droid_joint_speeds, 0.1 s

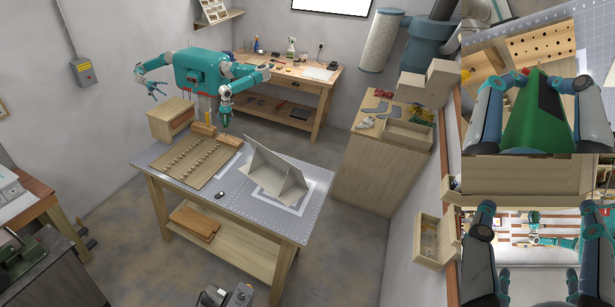R joints 20 66 -26 126 127 -48 -107, 332 -151 1227, -1 96 -29, -72 20 67, 126, tips 0 -73 123, 73 0 123, 0 73 124, -73 0 123. L joints 63 98 -69 119 98 -76 -25, 355 436 1170, 0 -1 -100, -49 87 -1, 36, tips 0 24 121, 25 0 122, 0 -25 121, -24 0 121. Torso joints 653. Base. Camera 1641 1237 2123, -67 -39 -63, -51 86 0

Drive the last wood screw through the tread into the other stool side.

[0.00, 0.00, -0.01, 0.01, -0.01, 0.01, 0.01, 0.00, 0.000, 0.000, 0.000, 0.000, 0.000, 0.000, 0.000, 0.000, 0.000, 0.000, 0.000, 0.000, -0.09, -0.02, -0.02, 0.04, -0.14, 0.11, 0.06, 0.83, 0.000, 0.000, 0.000, 0.000, 0.000, 0.000, 0.000, 0.000, 0.000, 0.000, 0.000, 0.000, 0.002, 0.000, 0.000, 0.00]
